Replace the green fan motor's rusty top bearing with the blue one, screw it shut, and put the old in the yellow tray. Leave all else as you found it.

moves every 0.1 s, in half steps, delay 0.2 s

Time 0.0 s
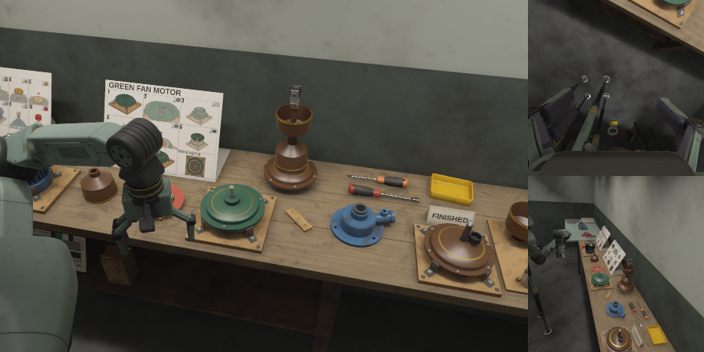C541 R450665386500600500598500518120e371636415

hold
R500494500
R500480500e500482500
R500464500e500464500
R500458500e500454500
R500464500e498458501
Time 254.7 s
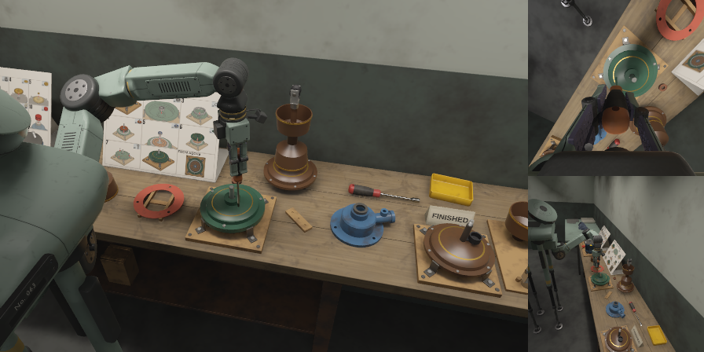C541 R485671456500600500450500587030e398630466

R479500475500378500500e484496497
R480500477499382502500e486500499
R481500479499388502500e488506503
R484500482500400500500e492518509
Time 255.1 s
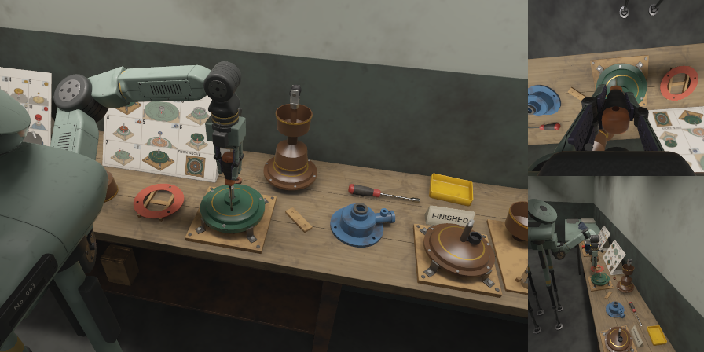C541 R481671451500600501402500520030e394630466

R486502486500420500500e493510505
R490506490500442500500e490496497
R495508493500468500500e491492495
R500510497e496498499
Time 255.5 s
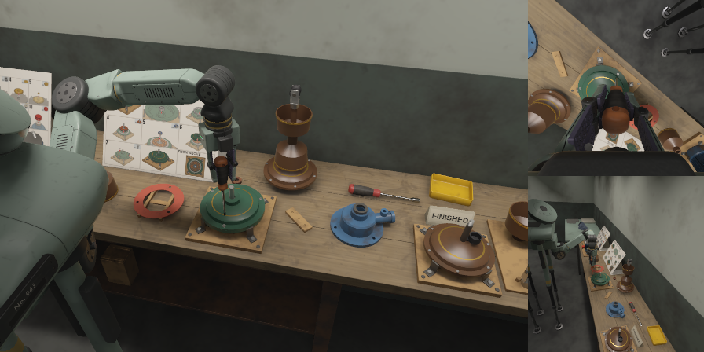C541 R478671448500600500413500451030e392631467

hold
R500502500
R500500500500500500500
hold
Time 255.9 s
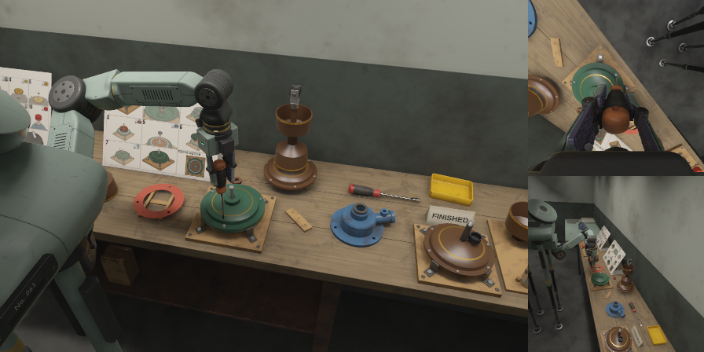C541 R477673447500600500421500439030e391631466

hold
R500512500500456500500
R502526501500420500500e494498498
R500530500500436500500e498516509
R500524500
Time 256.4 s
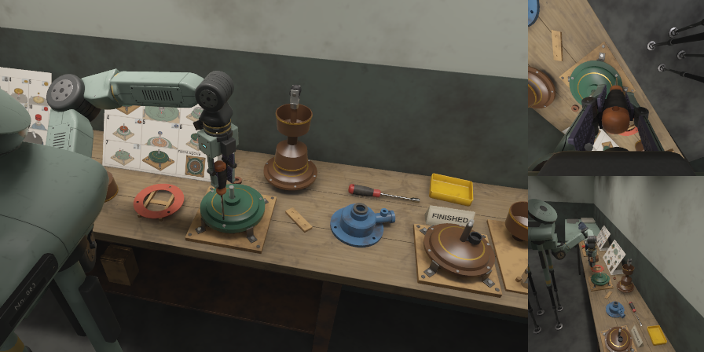C541 R477675447500600500435500424030e390629465

R500518500
R500514500500508500500
R498508499500548500500
R498506499500592500500
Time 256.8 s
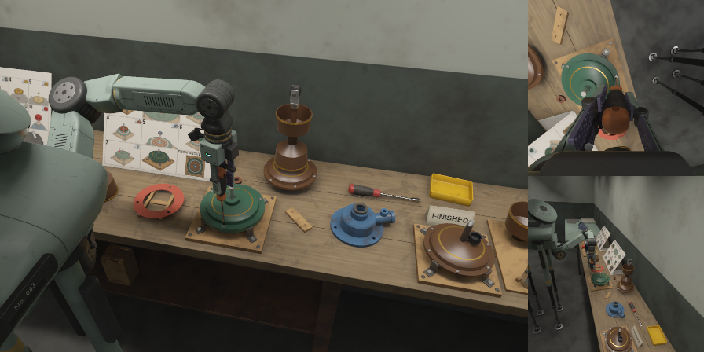C541 R477679447500600500449500414030e390632467

R498504499500616500500
R498504499499620502500
R497504500497624500500e512544517
R496504499497622500500e501516506
